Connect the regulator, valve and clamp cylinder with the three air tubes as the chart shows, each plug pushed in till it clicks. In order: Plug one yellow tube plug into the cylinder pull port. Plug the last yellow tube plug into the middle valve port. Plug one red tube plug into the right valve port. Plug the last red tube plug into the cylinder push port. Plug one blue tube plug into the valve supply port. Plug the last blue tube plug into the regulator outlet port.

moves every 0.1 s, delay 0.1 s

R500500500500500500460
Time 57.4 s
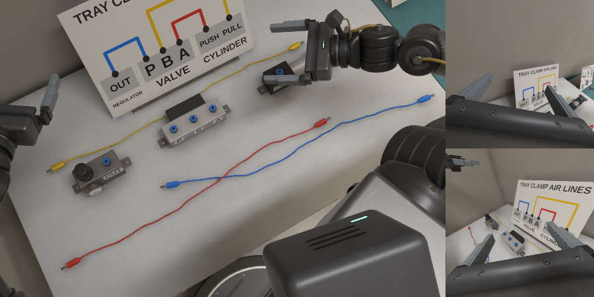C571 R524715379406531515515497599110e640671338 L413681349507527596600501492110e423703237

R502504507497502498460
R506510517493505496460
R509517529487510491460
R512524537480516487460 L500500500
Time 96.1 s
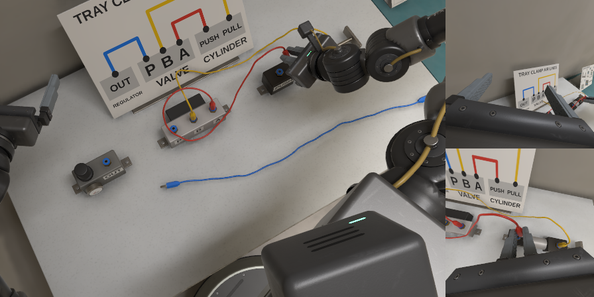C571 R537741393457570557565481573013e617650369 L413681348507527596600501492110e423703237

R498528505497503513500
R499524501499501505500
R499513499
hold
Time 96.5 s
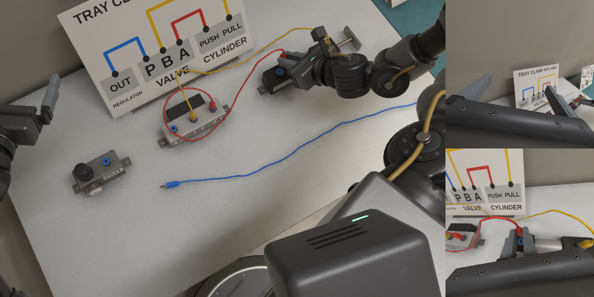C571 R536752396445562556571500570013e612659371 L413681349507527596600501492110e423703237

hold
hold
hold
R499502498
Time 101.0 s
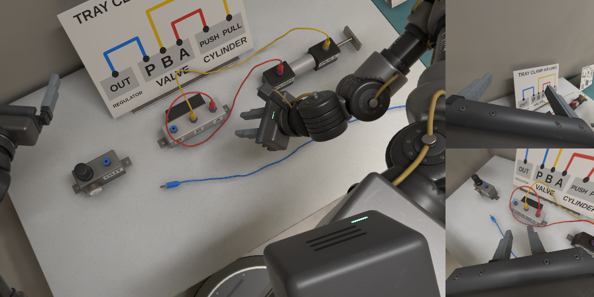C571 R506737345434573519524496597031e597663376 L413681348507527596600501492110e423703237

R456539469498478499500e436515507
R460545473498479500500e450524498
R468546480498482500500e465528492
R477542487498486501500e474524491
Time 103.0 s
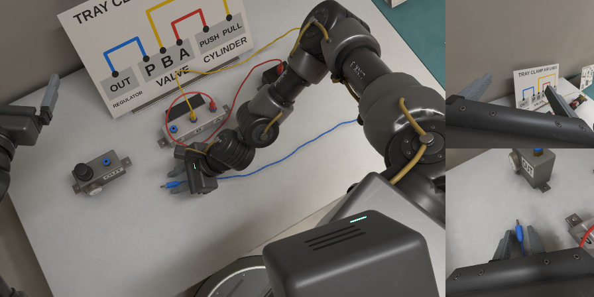C571 R468777325433573486480500598031e552688371 L413681348507527596600501492110e423703237

R500500500500500500469
hold
hold
hold
hold
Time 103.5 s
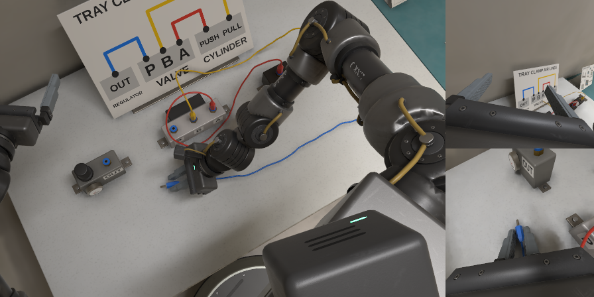C571 R468777325433573486480500598014e551688371 L413681348507527596600501492110e423703237

hold
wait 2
R500487502
R500471505501499500500
R500454510505496500500e503466518
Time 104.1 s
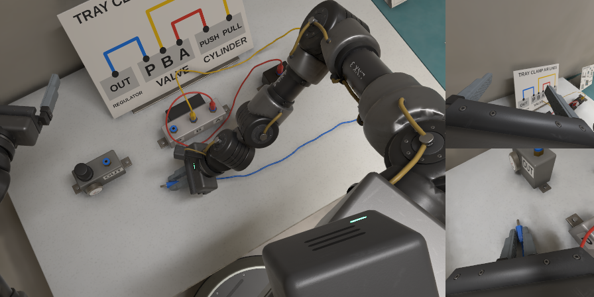C571 R468775325433573486480500598013e552687371 L413681348507527596600501492110e423703237

R500443515512493500500e501456521
R500437520521489500500e497450520
R501440521528485499500e490448516
R500449522532482497500
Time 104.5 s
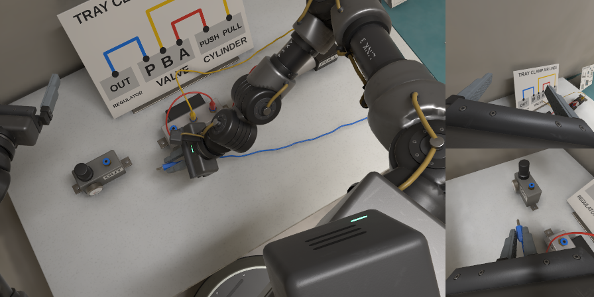C571 R468753331434575493470483594013e553670380 L413681349507527596600501492110e423703237

R500460524535480495500
R500473523535480493500
R500482521535480491500
R500490520535480489500e455474490
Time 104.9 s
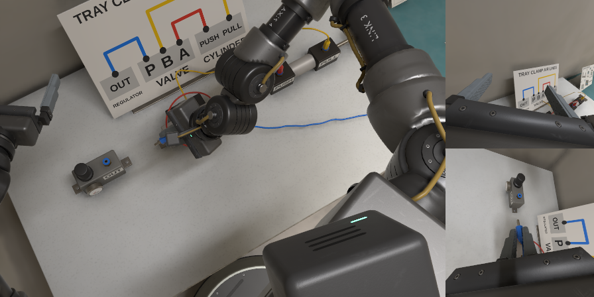C571 R469736340438578512445447565013e545651383 L413681348507527596600501492110e423703237

R500496519534480486500e450482484
R500501519534480484500e448493480
R500505517533480483500e444497474
R500509515531480481500e440496466
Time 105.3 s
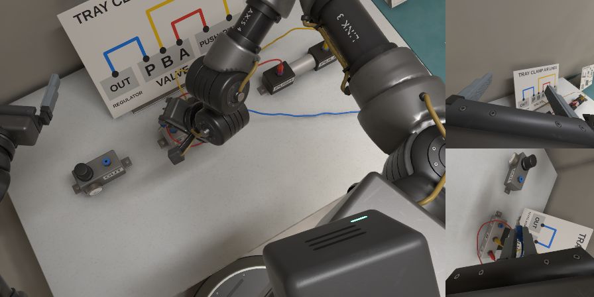C571 R469733348446578533422439516013e527644378 L413681348507527596600501492110e423703237

R499512515531481479500e434497458
R499517513530482477500e438505451
R499522511529482477500e441509446
R500529508524485479500e456520452
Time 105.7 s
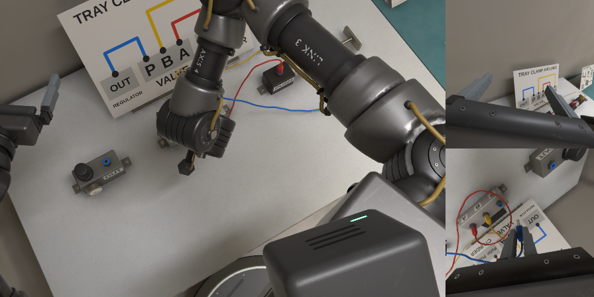C571 R469738354456574551410468470013e503643363 L413681349507527596600501492110e423703237

R500533506518489483500e473529464
R501531503510494490500e490530481
R501525501e502526495
R501515500e505516501
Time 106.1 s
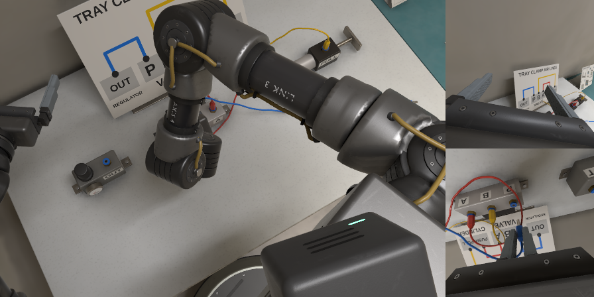C571 R469750357464568563413500451013e491653348 L413681348507527596600501492110e423703237

R501505500e504506503
hold
R500500499
hold
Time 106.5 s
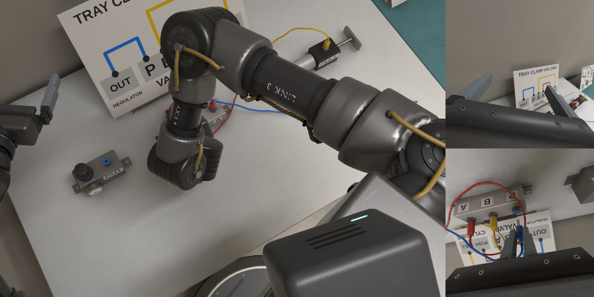C571 R469754357464568564413500450013e492657349 L413681348507527596600501492110e423703237

hold
R501504499
R502508498
R502510498
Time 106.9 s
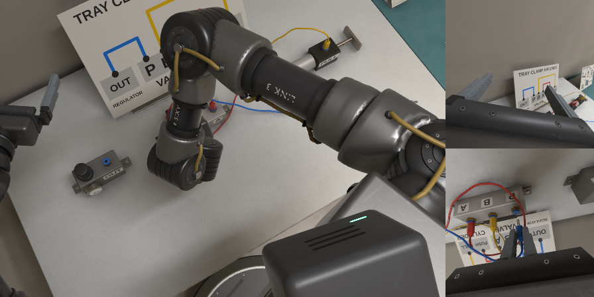C571 R470755357464568564413500450013e492658349 L413681349507527596600501492110e423703237

R501509499
R500509500
R500511500e506511503
R500512500e509513506
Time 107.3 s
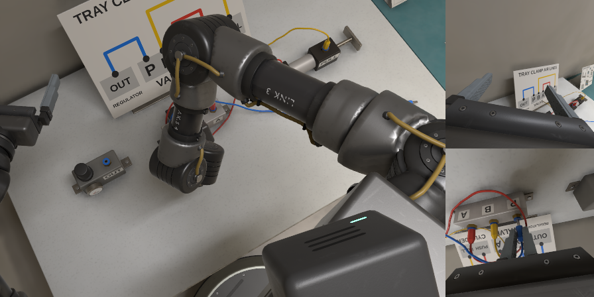C571 R470759356464568564413500450013e493661348 L413681348507527596600501492110e423703237

R500513499e509513505
R501512499e508511505
R501513499e509511505
Re508507506
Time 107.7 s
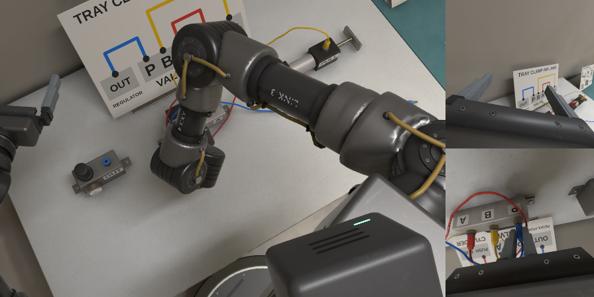C571 R470762356463567565413500450013e496667350 L414681348507527596600501492110e423703237

hold
R501504500e505500505
R500499500e504496506
R500498499e503496505
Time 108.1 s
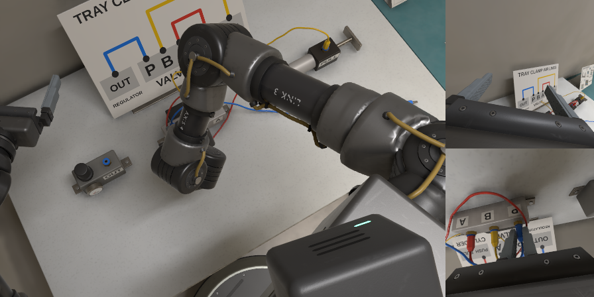C571 R470763356463566565413500450013e498668351 L414681348507527596600501492110e423703237

hold
hold
hold
R500500499
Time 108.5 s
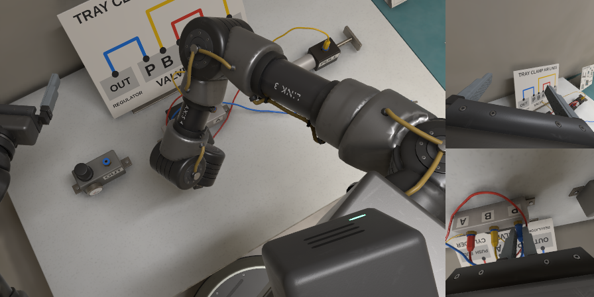C571 R470763356464568564413500450013e499668352 L413681349507527596600501492110e423703237

R500502499500500500518
hold
hold
hold
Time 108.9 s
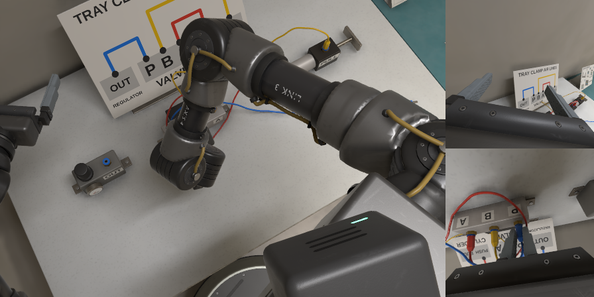C571 R470763356464568564413500451016e498668352 L413681348507527596600501492110e423703237

hold
hold
R501500500
hold
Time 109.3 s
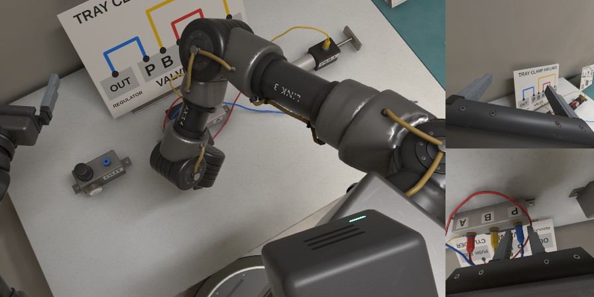C571 R470763356464568564413500450031e499668352 L413681348507527596600501492110e423703237

hold
hold
hold
hold
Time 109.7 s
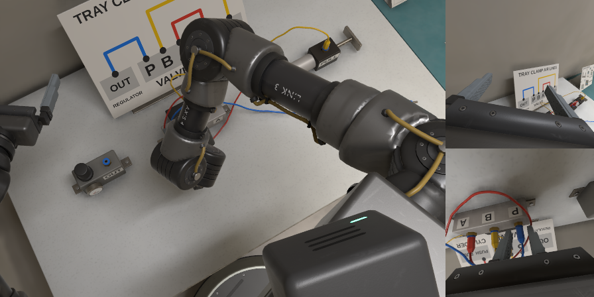C571 R470763356464568564413500450031e499668352 L413681348507527596600501492110e423703237

hold
hold
hold
hold
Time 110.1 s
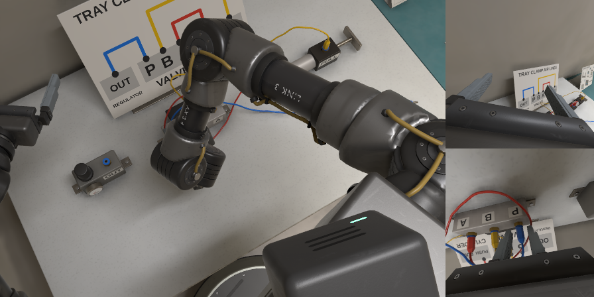C571 R470763356464568564413500450031e499668352 L413681348507527596600501492110e423703237

hold
hold
hold
hold
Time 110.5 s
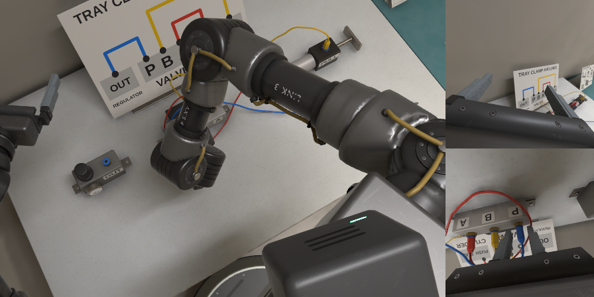C571 R470763356464568564413500450031e499668352 L413681348507527596600501492110e423703237

R500491490498500500500
R502480482495500499500e493487497
R512466486493505499500e482464494
R525458498493512498500e477445492
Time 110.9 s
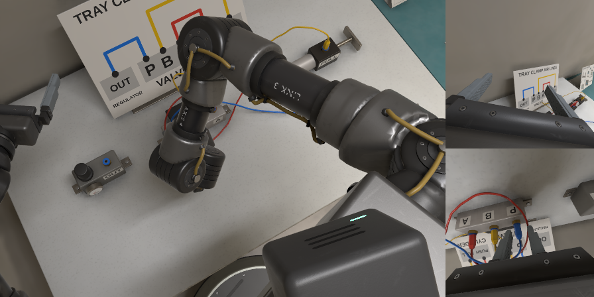C571 R470759353464570561413499450031e497666352 L413681349507527596600501492110e423703237

R536458517495518497500e483437494
R543464532497522497500e496442503
R549471540498524498500e512457517 Le500500500
R552477540498525499500e525471529
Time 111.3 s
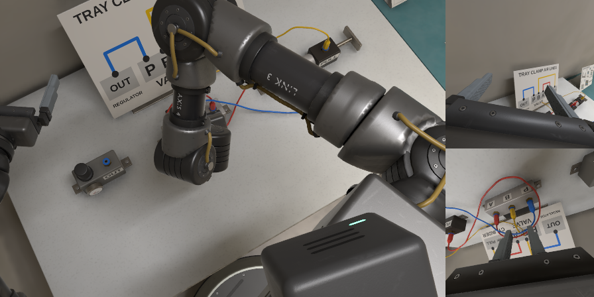C571 R483743357479576562404498471031e491642351 L413681348507527596600501492110e423703237

R555483538498527499500e537481537
R558488534498528499500
R561493529498527500500
R563495524497527500500e553495536
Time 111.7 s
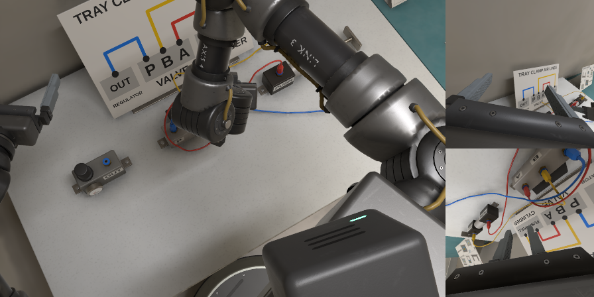C571 R506736373504578562400498508031e505633365 L413681349507527596600501492110e423703237

R564497519497528500500e559498535
R565499515497528500500e561500530
R567502510497528501500e562501525
R567503504497527501500e566503521
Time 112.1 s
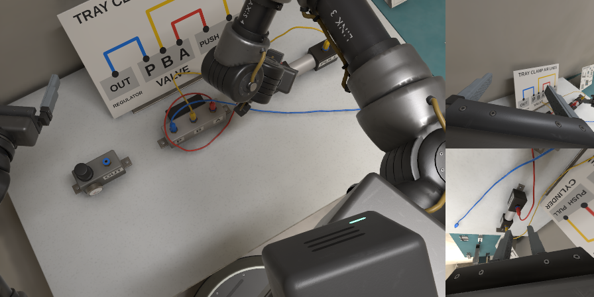C571 R533734381527581553412499547031e529632379 L413681348507527596600501492110e423703237

R566505499497526500500e567507516
R566508495497526500500e569509511
R565512493498525500500e565513506
R564516491499524499500e561516501
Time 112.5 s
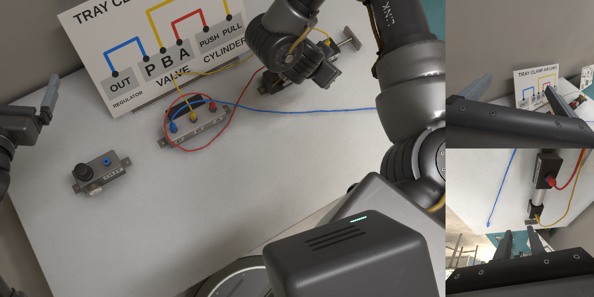C571 R561736381543583535436501577031e558634385 L413681348507527596600501492110e423703237

R561521490499522499500e556518497 Le499500501
R558526489500519498500e553524493
R555530491501517498500e548526490
R553533492502515497500e541529488
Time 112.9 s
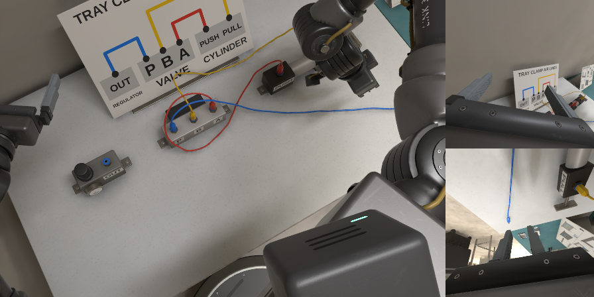C571 R587745377553583519463502593031e582642384 L413681349507527596600501492110e423703237

R546533495503511497500e533530487
R538531497503507497500e524528488
R528525500502504498500e513519492
R518517501501502498500e508512495
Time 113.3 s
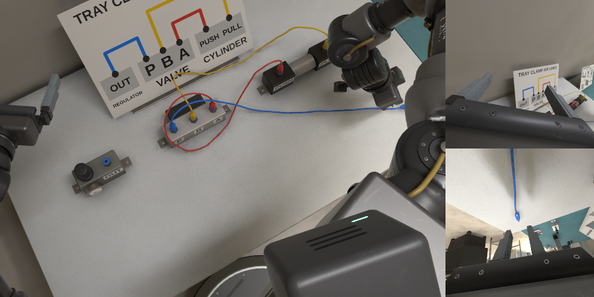C571 R608761375560579511481500598031e597655378 L413681349507527596600501492110e423703237

R508509500e505507497
Re502502499
hold
hold
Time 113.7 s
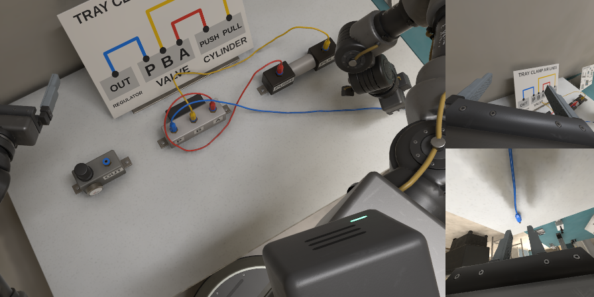C571 R611764375561578511482500598031e598657378 L413681349507527596600501492110e423703237

R505507501
R510515502e507508496
R513520502500501501500e508512494
R514521502e508512494
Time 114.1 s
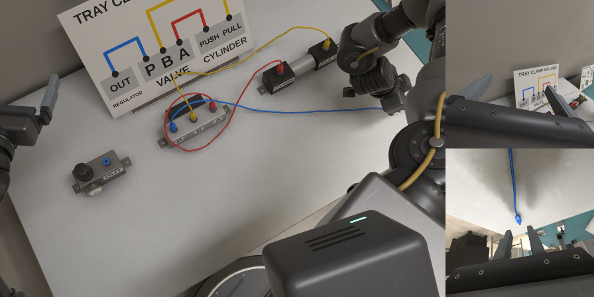C571 R613767375561578511482500598031e599659377 L413681348507527596600501492110e423703237

R511520501500501501500e503513495
R508517501
R505512501
R503508500
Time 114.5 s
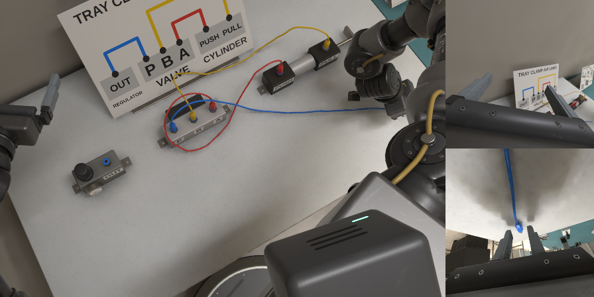C571 R618776376561579510484500599031e600664375 L413681349507527596600501492110e423703237

hold
hold
R500500500
R500500500500500500469
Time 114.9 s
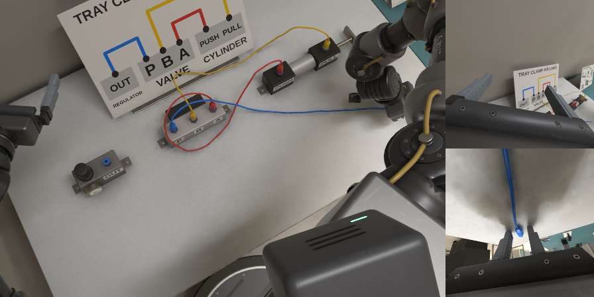C571 R619778376560579510484500599031e600666375 L413681348507527596600501492110e423703237

hold
hold
hold
hold
hold
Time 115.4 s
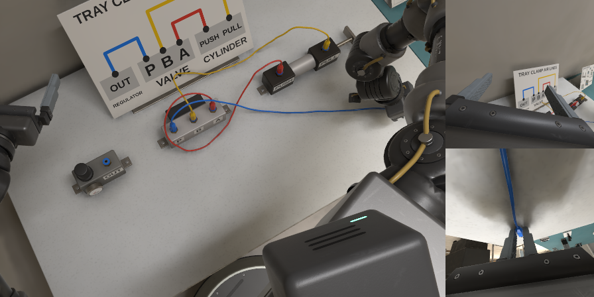C571 R619778376561579510484500599013e600666375 L413681348507527596600501492110e423703237

hold
hold
R497487499
R492474498
R480463496500500503500
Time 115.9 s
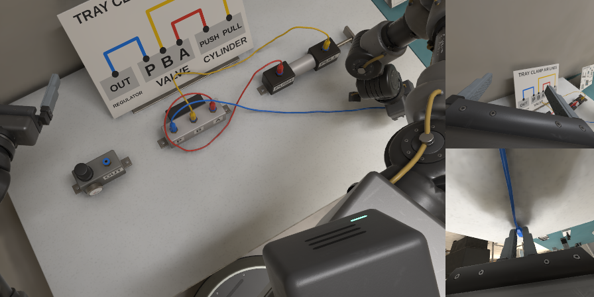C571 R617773376560579510483500599013e602662375 L413681349507527596600501492110e423703237

R467457493500501507500
R456457491500501511500
R450462489500501512500
R446468488500501513500
